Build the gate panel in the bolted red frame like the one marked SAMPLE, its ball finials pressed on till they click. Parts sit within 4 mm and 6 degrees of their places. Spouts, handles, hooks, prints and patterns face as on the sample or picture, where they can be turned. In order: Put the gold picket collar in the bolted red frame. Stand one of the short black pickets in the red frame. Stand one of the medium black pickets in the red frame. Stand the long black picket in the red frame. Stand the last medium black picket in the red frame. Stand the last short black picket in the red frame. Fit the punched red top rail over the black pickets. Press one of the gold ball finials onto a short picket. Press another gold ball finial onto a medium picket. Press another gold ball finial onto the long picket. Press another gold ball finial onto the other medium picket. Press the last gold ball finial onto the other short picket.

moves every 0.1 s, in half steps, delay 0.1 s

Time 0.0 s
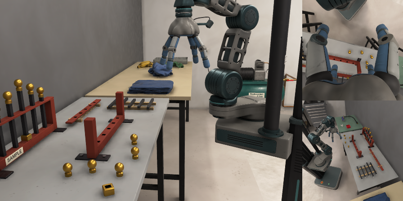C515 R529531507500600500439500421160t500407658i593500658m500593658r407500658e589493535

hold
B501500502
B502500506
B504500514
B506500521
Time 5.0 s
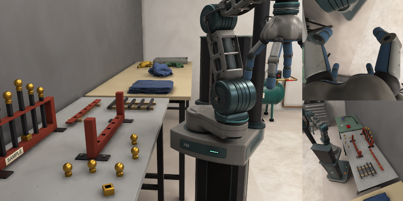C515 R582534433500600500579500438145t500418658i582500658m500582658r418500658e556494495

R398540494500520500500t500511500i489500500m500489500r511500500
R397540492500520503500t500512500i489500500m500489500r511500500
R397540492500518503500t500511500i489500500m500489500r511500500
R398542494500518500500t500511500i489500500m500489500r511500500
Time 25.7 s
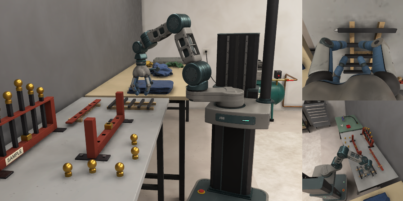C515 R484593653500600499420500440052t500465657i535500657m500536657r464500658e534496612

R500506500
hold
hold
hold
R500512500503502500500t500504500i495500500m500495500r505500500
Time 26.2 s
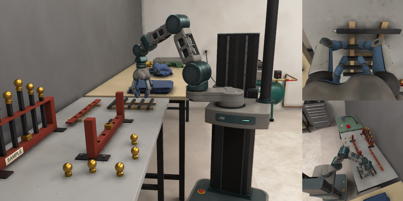C515 R484596652500600499420500440052t500465657i535500657m500536657r464500658e533497613

R501526501
R500536500t500504500i495500500m500495500r505500500
R500536500t500504500i495500500m500495500r505500500
R500526500t500504500i495500500m500495500r505500500
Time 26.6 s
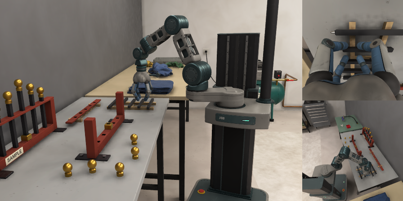C515 R484602653500600500420500441042t500469657i530500657m500531657r469500658e532498613

R500516500t500504500i495500500m500495500r505500500
Rt500504500i495500500m500495500r505500500
R501502499t500504500i495500500m500495500r505500500
R501500499t500504500i495500500m500495500r505500500
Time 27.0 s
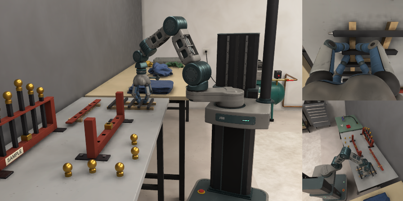C515 R484605653500600501420500441031t500474657i524500657m500525657r475500658e530499615

Rt500504500i495500500m500495500r505500500
Rt500504500i499500500m500495500r505500500
Rt500499500i498500499m500499499r501500499
Rt500509495i482500491m500484491r517500491
Rt500520489i467500480m500469480r531500480
Rt500527484i459500470m500460471r540500471
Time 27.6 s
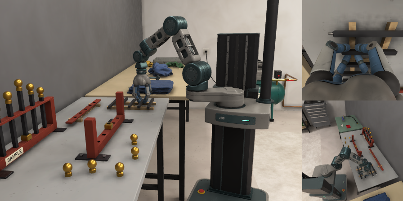C515 R484605653500600501420500441022t500478657i521500657m500520657r480500657e530499615

Rt500523487i463500474m500464475r536500475
Rt500516491i470500481m500471482r528500482
Ri471500482m500472483r528500483
R501486499
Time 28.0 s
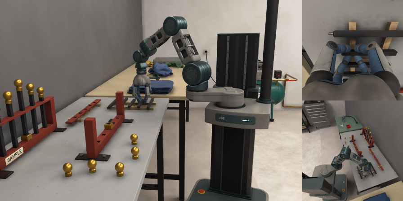C515 R484605653500600501420500441018t500481655i519500657m500518656r482500656e530499615

R501464499
R499438490t500517491i469500480m500470481r529500481
R498420477500498503500t500519490i467500478m500468479r531500480
R496416455504492507500t500520489i465500476m500467477r533500478
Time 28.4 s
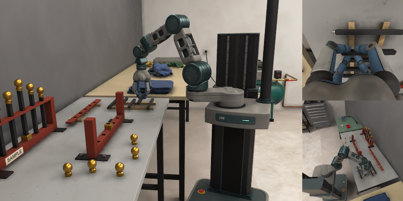C515 R484596651500600501420500441019t500481655i519500657m500518656r482500656e533497612

R495426430508484514500t500522486i462500472m500463473r536500474
R494444415512476519500t500523485i461500470m500462471r538500472
R496460414512474522500t500523486
R496472419513472523500
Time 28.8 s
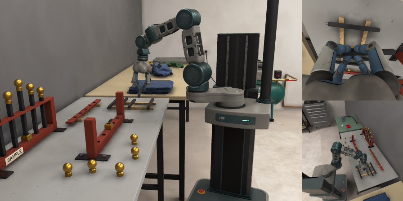C515 R483582637488599507428497430018t500481655i519500657m500518656r482500656e545491597

R494480423515472522500
R494484421515472522500
R493486419515472522500
R493486419518474522500
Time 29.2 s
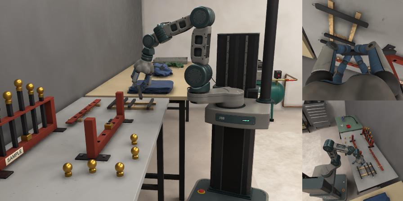C515 R481578620470594514445495417018t500481655i519500657m500518656r482500656e559490583

R493486416518474522500
R492486415518474522500
R492486415520474522500
R490488413520476522500
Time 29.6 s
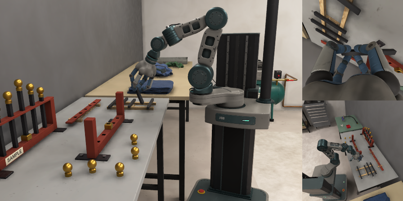C515 R479575603452585519462499407018t500481655i519500657m500518656r482500656e573492573

R489488412520476522500e537502466
R487486413522476521500e524494450
R489486412523478522500e516490447
R489486412523478522500e511490457
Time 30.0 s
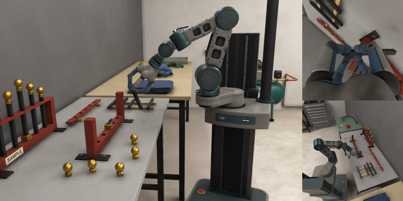C515 R475572585435573522478511403018t500481655i519500657m500518656r482500656e581492565

R487486413523478522500e503492462
R486484412525478523500e494492459
R488486410525480523500e486494453
R488486410525482523500e481500447
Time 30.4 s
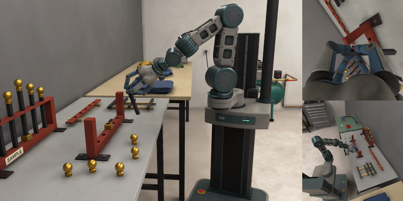C515 R472569566421557523491526404018t500481655i519500657m500518656r482500656e582490556

R486486412526482522500e477510443
R486486412527482524500e474518440
R488486410527484524500
R488486410526486525500
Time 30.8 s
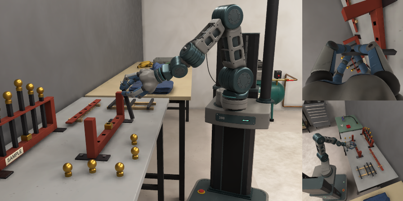C515 R469566548410538521497543410018t500481655i519500657m500518656r482500656e577492545

R486486409527486526500
R486484406529486525500
R485484399529488525500
R484484395525492523500
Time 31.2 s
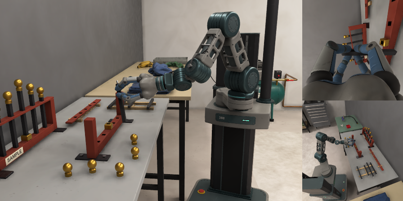C515 R466563531404520518497558419018t500481655i519500657m500518656r482500656e570499530

R481488389519494520500t500522487m501462471
R473492392515496516500
R462500398508496509500
R453512418504498504500m501462471
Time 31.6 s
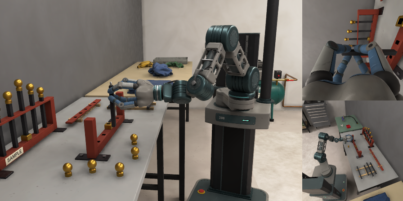C515 R461560505401502515491570429018t500481655i519500656m500518656r482500656e565511514

R448522442i460500469m501462471
R450530467i460500470m501462471
R458526487m501462471
R473518500m501462471
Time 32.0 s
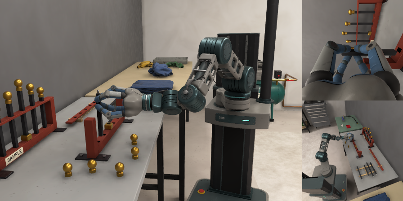C515 R451565493401501515490570430018t500481655i519500656m500518656r482500656e557522506

R489508502m501462471
Rt500522488m501462471
Rm501462471
Rm502462471
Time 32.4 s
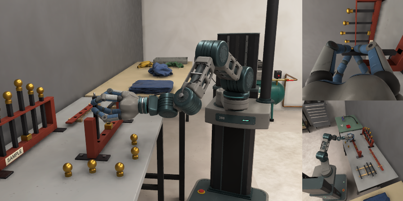C515 R448567494401501514491570429018t500481655i519500657m500518656r482500656e554524506

Rm502462471
Rm502462471
Rm502462471
Rm502462471
R499500501m502462471
R499504501503500500500m502462471
R499510501m502462471
R500512500m502462471
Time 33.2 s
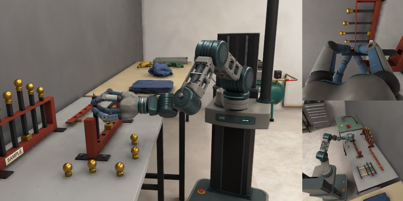C515 R448567494401501514491570430018t500481655i519500657m500518656r482500656e554524506

R500514500m502462471r537501473
R501516501m502462471
R500512503m502462471
R499504501m502462471
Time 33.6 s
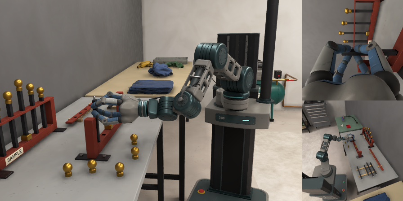C515 R448570494401501514491571430018t500481655i519500657m500518656r482500656e553527505

R500500500m502462471
Rm502462471
Rm502462471
R500504500m502462471
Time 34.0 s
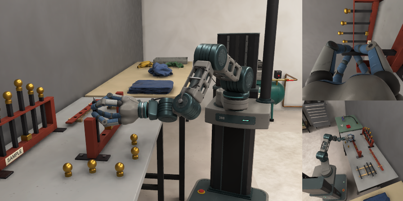C515 R448571494401501514491571430018t500481655i519500657m500518656r482500656e553527505

R500514500m502462471
R500520500m502462471
R501522501m502462471
R500518503i460501469m502462471
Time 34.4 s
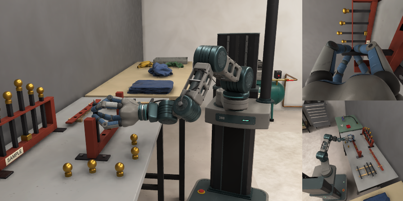C515 R448573494401501514491571430018t500481655i519500657m500518656r482500656e552529504

R500512500m502462471
R500506500m502462471
Rm502462471
Rm502462471
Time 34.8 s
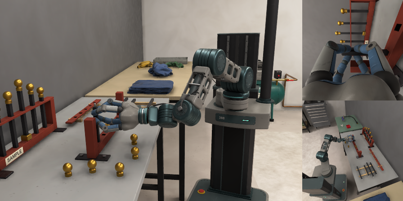C515 R448577494401501514491571430018t500481655i519500656m500518656r482500656e552531503

Rm502462471
Rm502462471
R500502500t500511495i478500487m501479488r520500489
R499504501t500501500i501500500m500501500r501500500
Rt500498500i502500500m500502500r498500500
Rt500496500i504500500m500504500r496500500
R500504500t500489500i511500500m500512500r488500500
Rt500484501i516500500m500516500r484500500
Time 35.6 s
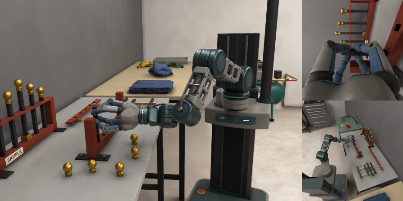C515 R448577494401501514491571430025t500477656i522500657m500521657r479500657e552532503

Rt500489501i512500500r488500500
R509498497t500496501i506500500m500506500r494500500
R524496497i501500500
R547494497
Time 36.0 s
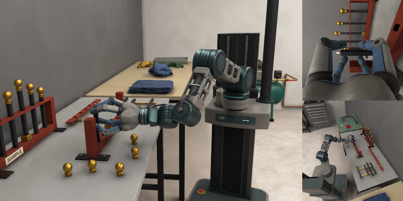C515 R448577494401501514491571430053t500464657i535500657m500536657r465500657e552532503

R566496501499500499500
R574496515493502493500e558468503
R572496542485506484500e560446523
R560496564478510479500
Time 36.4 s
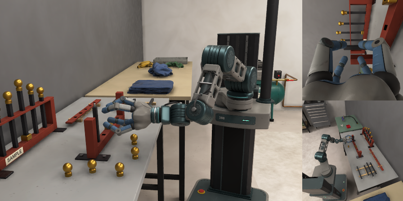C515 R459577494401502514492571430053t500464657i536500657m500536657r464500657e561527502

R543498575474512475500
R527500579473512474500
R520498580473514474500
R517498583473516474500
